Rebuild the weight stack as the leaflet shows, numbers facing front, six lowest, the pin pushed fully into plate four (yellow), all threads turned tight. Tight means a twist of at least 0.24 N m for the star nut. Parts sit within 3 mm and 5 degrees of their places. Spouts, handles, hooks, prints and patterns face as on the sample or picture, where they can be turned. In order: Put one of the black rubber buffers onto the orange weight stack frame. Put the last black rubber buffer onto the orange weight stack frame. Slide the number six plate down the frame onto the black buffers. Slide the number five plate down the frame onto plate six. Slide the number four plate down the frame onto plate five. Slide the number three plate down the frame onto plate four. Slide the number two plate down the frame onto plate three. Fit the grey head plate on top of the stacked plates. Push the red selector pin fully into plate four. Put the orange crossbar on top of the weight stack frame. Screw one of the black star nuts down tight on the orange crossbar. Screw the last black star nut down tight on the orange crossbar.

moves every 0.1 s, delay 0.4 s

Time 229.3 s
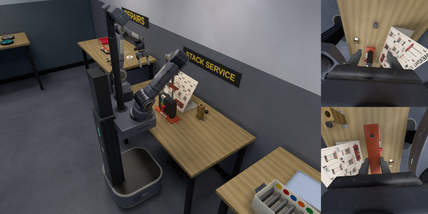C535 R516716634501600499416500445032e527631563 L464713713519596477578500562076e419617668

hold
hold
hold
R500499498
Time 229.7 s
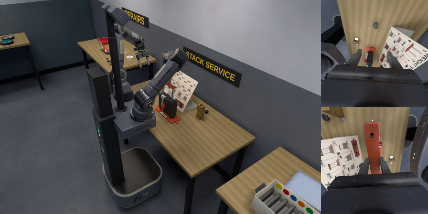C535 R514717637501600499416500445032e527631565 L464713713519595477578500562076e419617668

hold
R500498498
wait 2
R500503499501499501500
R499507498
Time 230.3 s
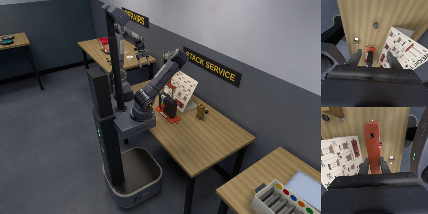C535 R514717637501600499416500445032e527631565 L464713713519595477578500562076e419617668

R499509498501500501500
R499509499
R500510499
R500511499
R499511498
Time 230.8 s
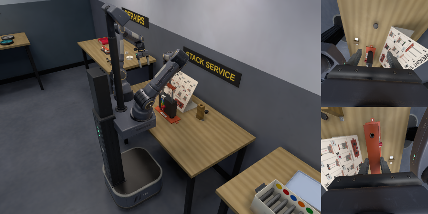C535 R514719637500600500417500444032e528632565 L464713713519595477578500562076e419617668

R499509498
R499505498
hold
hold
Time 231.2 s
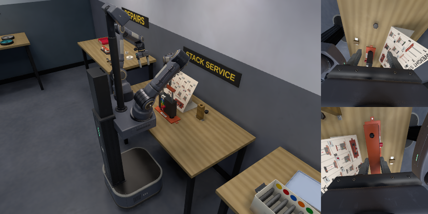C535 R514724637499600501417500445032e530634567 L464713713519595477578500562076e419617668

R499500499501500500523
hold
hold
hold
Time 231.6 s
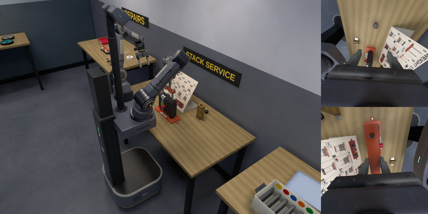C535 R514726637500600500416500445032e530634567 L464713713519595477578500562076e419617668

R500500499500500501500
hold
hold
hold
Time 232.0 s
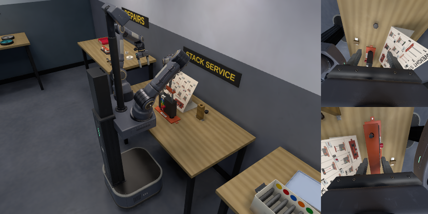C535 R514726637500600501417500445054e530634567 L464713713519595477578500562076e419617668

R499493498 L500504498501498500480
R499486498 L501511498501496501500
R500477498 L502521497502493502500
R500472498e496494490 L503531497503490503500
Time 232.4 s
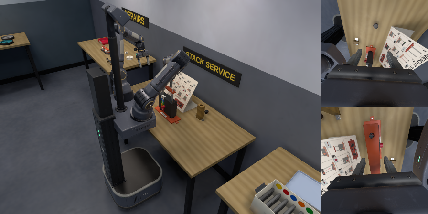C535 R514727637499600501417500445055e530634567 L464713713519595477578500562076e419617668

R502476496 L503541497504487504500
R504484491 L504547497505485505500
R511489483 L504550496505485505500
R517491473 L504551496505484506500
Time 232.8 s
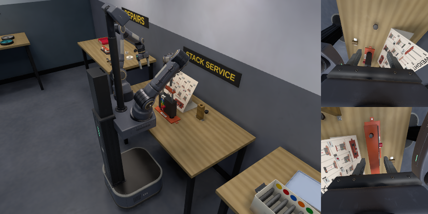C535 R514721637499600501417500445055e529632565 L464718713518596479574500567076e421618669

R522493465 L503550496505484506500
R526493458 L503551496504483506500
R528495456 L502550496503484506500
R528498455 L501549497503484506500
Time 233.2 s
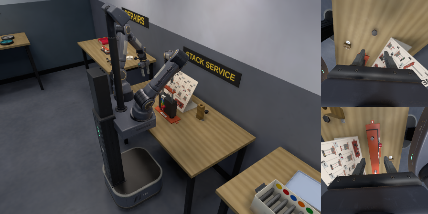C535 R517713632499600501417500445055e526629556 L466740712514598489557500582056e434623676

R528501455 L501544497503486505500
R528503456 L501537498502488505500
R526505459e487497477 L501526498501492503500
R523507464 L500516499501495502500
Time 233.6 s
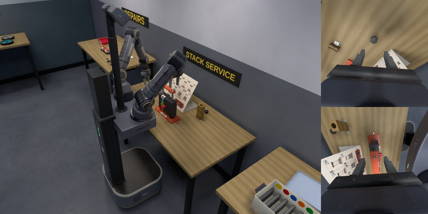C535 R527711617499600501417500445055e522626543 L467759711508600496539501592056e448631682

R515507474 L499506499
R509505484
R504502493
R501500497
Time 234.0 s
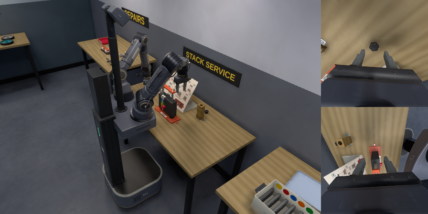C535 R540713598499600501417500445055e514623529 L468776710501600500521500598056e462644686

hold
hold
hold
hold
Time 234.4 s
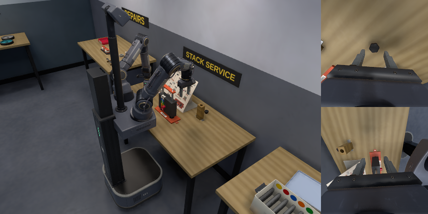C535 R544715592499600501417500445055e513623528 L468777710500600500520500598056e462644686

R499499501 L499500500
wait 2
R499500499
hold
L499500500
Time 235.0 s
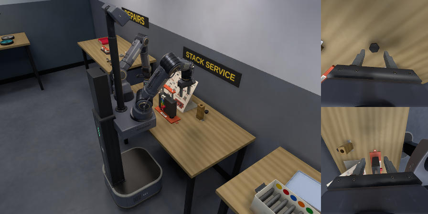C535 R544715592499600501417500445055e513623528 L468777710500600500520500598056e462644686

L498506500
L498514499500499500500
L498521499
L498525499
L499522500
L500515499
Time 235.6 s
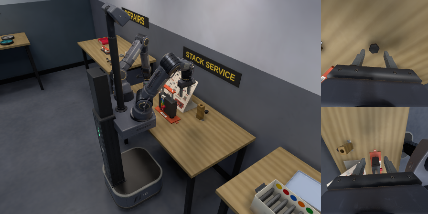C535 R544715592499600501417500445055e513623528 L468779710500600500520500598056e462645687

hold
L499501499
hold
L499500500500500500474
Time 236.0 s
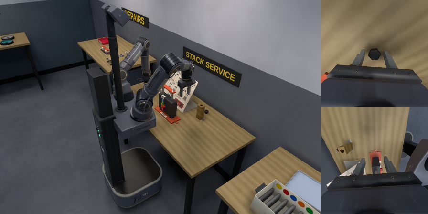C535 R544715592499600501417500445055e513623528 L467789710500600500520500598056e464653692

hold
hold
hold
hold
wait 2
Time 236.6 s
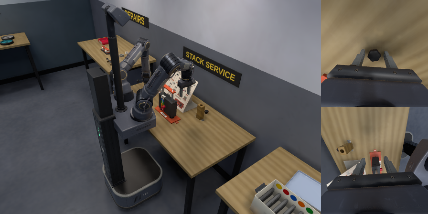C535 R544715592499600501417500445055e513623528 L467790710500600500520500598056e464655693

hold
L499499499500500500494
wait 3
L500492500
L500483499
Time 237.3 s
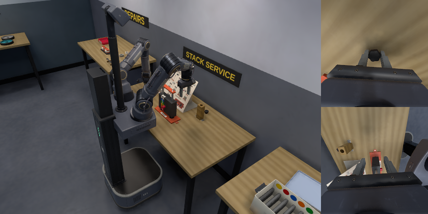C535 R544715592499600501417500445055e513623528 L467790710500600500520500598034e464655693

L501471496500499500500
L503462493500498500500
L508458485500495500500
L514458476500492500500
L517458471500491500500
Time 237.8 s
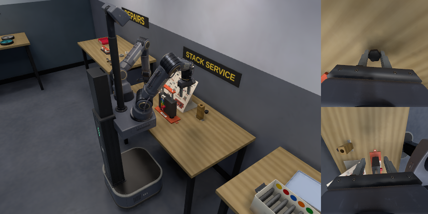C535 R544715592499600501417500445055e513623528 L467787710500600500520500598034e464652692

L518455469500491500500
L518454469500490500500
L518456469500490501500
L520456468500490501500e487477449
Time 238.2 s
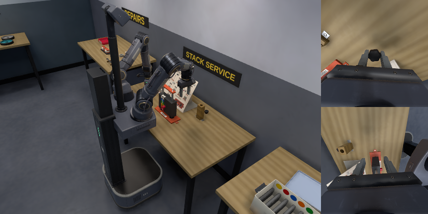C535 R544715592499600501417500445055e513623528 L472768703500600500511500599034e464634673

L519456468500491500500e482480453
L519456468500491500500
L520457467500491500500
L521459467500492500500
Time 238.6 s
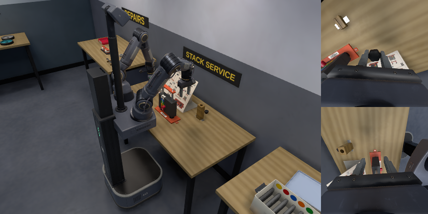C535 R544715592499600501417499445055e513623528 L480749690500600500497500600034e460623650

L522460466499492500500
L524461464499492500500
L524463463500492500500
L522468464500493500500e496506461
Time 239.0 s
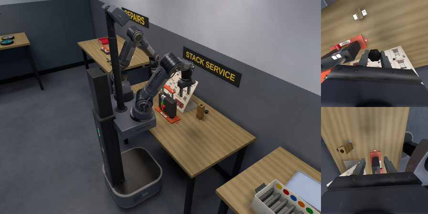C535 R544715592499600501417500445055e513623528 L487733678500600501485499599034e454617635

L520472466500494500500e504513455
L516479474500496500500e507514461
L510487484500498500500e507512474
L503494493e505507487
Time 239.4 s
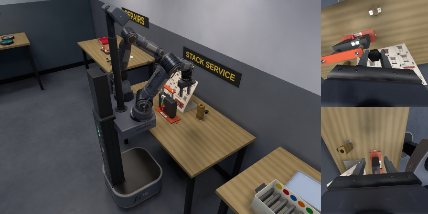C535 R544715592499600501417499445055e513623528 L497717663500600500473500596034e446615621

hold
L499500500
hold
hold
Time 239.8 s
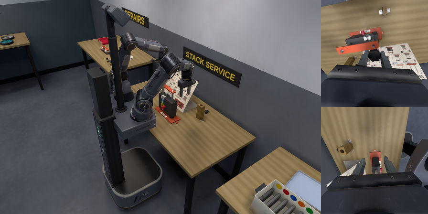C535 R544715592499600501417500445055e513623528 L505708652500600501467499594034e448620605

hold
L498500501
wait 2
L498499501
hold
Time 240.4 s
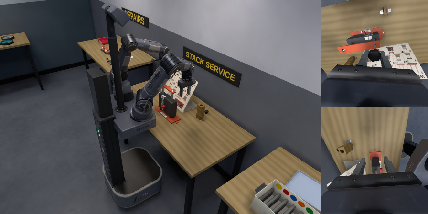C535 R544715592499600501417500445055e513623528 L505708651500600500467500594034e449621604

hold
L499505500
L498511500
L498519500
L498524500
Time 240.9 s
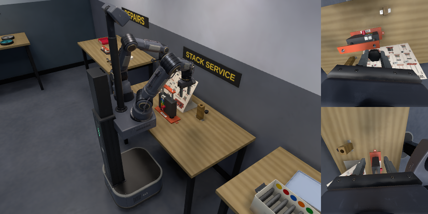C535 R544715592499600501417500445055e513623528 L505708651500600500467500594034e448621604

L498522500500499499500
L498515500
L498510500
L498507501
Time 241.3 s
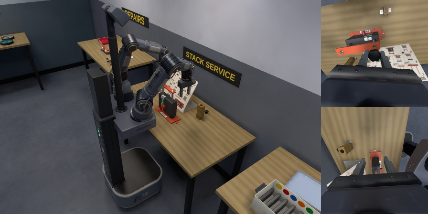C535 R544715592499600501417500445055e513623528 L505712651500600500467499594034e450622604

L499504500
hold
hold
L499501500500522500500
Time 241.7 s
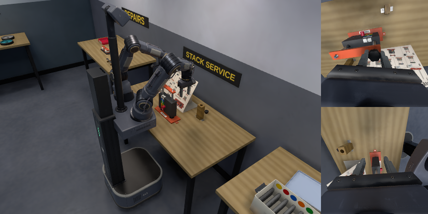C535 R544715592499600501417500445055e513623528 L504720651500600501466500594034e454623604

L499501500500544500500
L499501500500553500500
L499501500500555500500
L499501500500555500500
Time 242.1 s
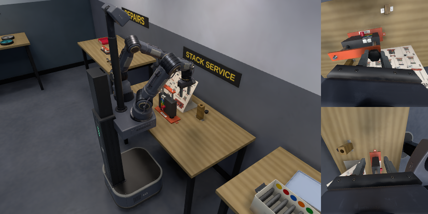C535 R544715592499600501417500445055e513623528 L504720651500600501469500595034e454623604

L499501499500554500500
L499501499500555500500
L499501499500555500500
L499501498500554500500
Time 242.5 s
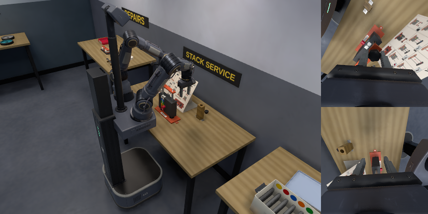C535 R544715592499600501417500445055e513623528 L504721652500600500543500590034e450618615

L498501498500554500500
L498501498500555500500
L498501498500556500500
L497500498500555500500
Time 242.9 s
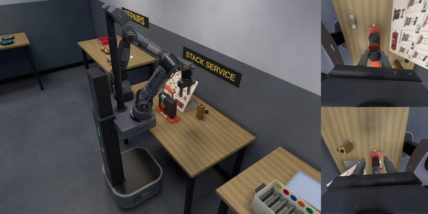C535 R544715592499600501417500445055e513623528 L504721652500600500594500534034e447615626

L497500498500555500500e497500517
L497500498500555500500
L497500498500554500500
L496500499500554501500
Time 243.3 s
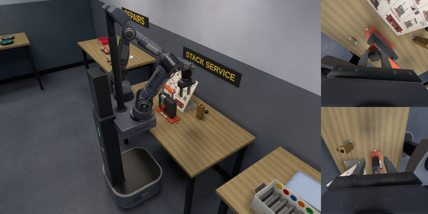C535 R544715592499600501417500445055e513623528 L505721652500600500590500457034e444614636

L496500499500555501500
L496500499500555501500
L496500500500556501500
L496500500501554501500
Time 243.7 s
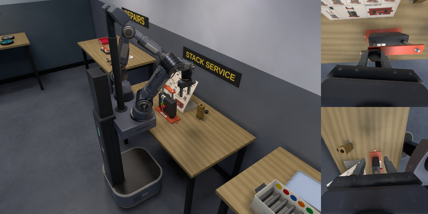C535 R544715592499600501417500445055e513623528 L505721652501600500525500403034e442614645

L496500500501555500500
L496500501501555500500e499502510
L496500501501554500500e500503509
L497500501501554500500e500503510
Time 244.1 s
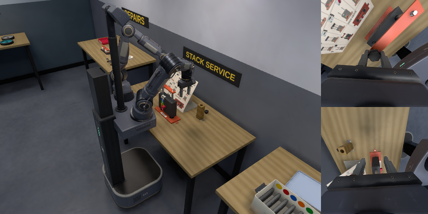C535 R544715592499600501417500445055e513623528 L505721651501600500449500414034e442615652

L497500501501554500500
L497500501501555500500
L498500502501555499500
L498500502501555499500
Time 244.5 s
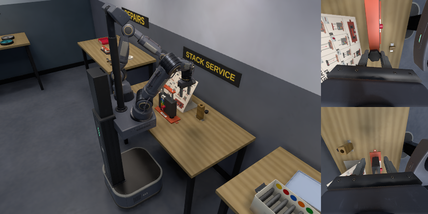C535 R544715592499600501417500445055e513623528 L505721651500600499406500466034e441616655

L498500501501555499500
L498500501501555499500
L499500501500554499500
L499500501500554500500
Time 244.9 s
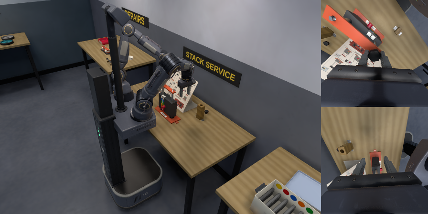C535 R544715592499600501417500445055e513623528 L504721651500600500409500542034e441617660

L499500501500550500500
L499500500500532500500e500502503
L499500500500513500500
hold
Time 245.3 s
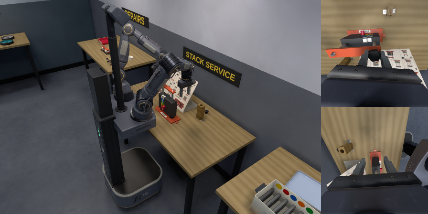C535 R544715592499600501417500445055e513623528 L504721651500600500466500594034e440619665

hold
hold
hold
L499500500500500500510
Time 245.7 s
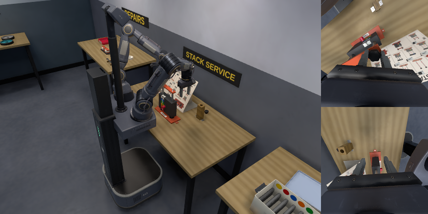C535 R544715592499600501417500445055e513623528 L504721651500600500505500600034e440620667

L499500500500500500509
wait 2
L499500499500488500500
L499499499500467500500
L499499500500450499500
L499499500500445499500
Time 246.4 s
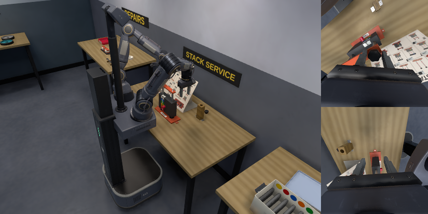C535 R544715592499600501417500445055e513623528 L504721652500600500505500600044e440620667

L499500500500444500500
L499499500500445500500
L499499500500444500500
L499499500500444500500
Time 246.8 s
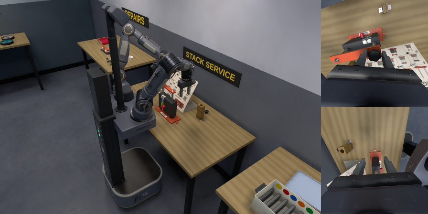C535 R544715592499600501417500445055e513623528 L504721651500600500465500594043e440619665

L499500500500445500500e503496486
L499500499500444500500
L499500499500445500500
L499499500500446500500
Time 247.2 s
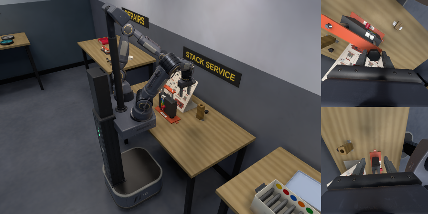C535 R544715592499600501417500445055e513623528 L504721651500600500408500539043e440617661

L499499500500446500500
L499500500500445500500
L499500500500445500500
L499499500500445500500e502497484
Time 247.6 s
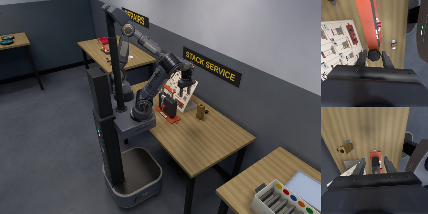C535 R544715592499600501417500445055e513623528 L504721651500600500412500452043e441615654

L499499500500445500500
L499500500500446500500
L498500500500445500500
L498499500500445499500
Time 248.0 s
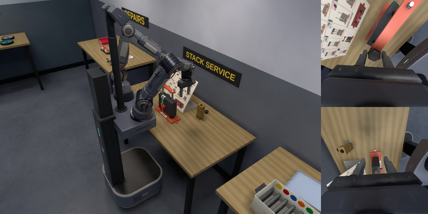C535 R544715592499600501417500445055e513623528 L504721651500600500463500407043e442615650

L499499500500445499500
L499500500500446500500e505500479
L499500500500445500500
L499499499500446500500
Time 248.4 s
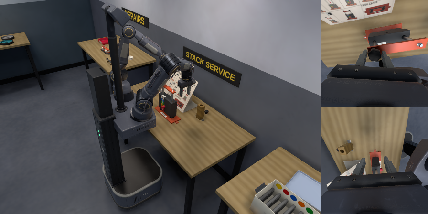C535 R544715592499600501417500445055e513623528 L504721651500600500541500409043e443614644

L499499500500445500500
L499500500500446500500
L498500500500445499500
L498500500500445499500e508506472
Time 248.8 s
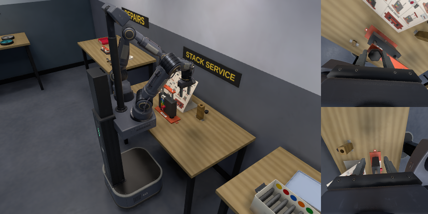C535 R544715592499600501417500445055e513623528 L504721651500600500597500476043e445614633

L499500500500445500500
L499499500500445500500
L499499500500445500500
L498500500500445500500
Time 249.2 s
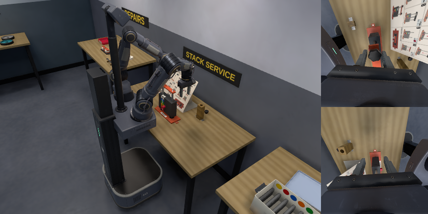C535 R544715592499600501417500445055e513623528 L504721651500600500585500552043e448616623

L499500500500457500500
L499500500500478499500
hold
L498499501500500500500
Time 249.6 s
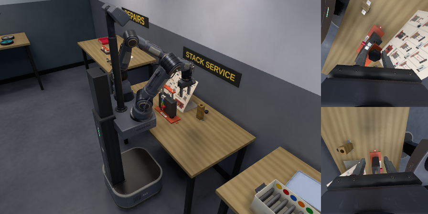C535 R544715592499600501417500445055e513623528 L504721651500600500532500595043e451618614

hold
hold
L499500500500500500487
hold
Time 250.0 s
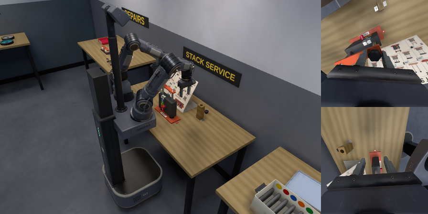C535 R544715592499600501417500445055e513623528 L504721651501600500492500600043e453621608

hold
hold
hold
hold
L498500500500512500494
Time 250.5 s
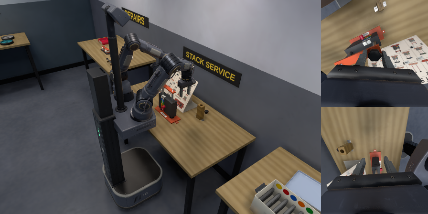C535 R544715592499600501417500445055e513623528 L504721651500600500492500600042e453621608

L498500500500533500500
L498500500500549500500
L498500500500554500500
L498500500500555500500
L498500499500556500500
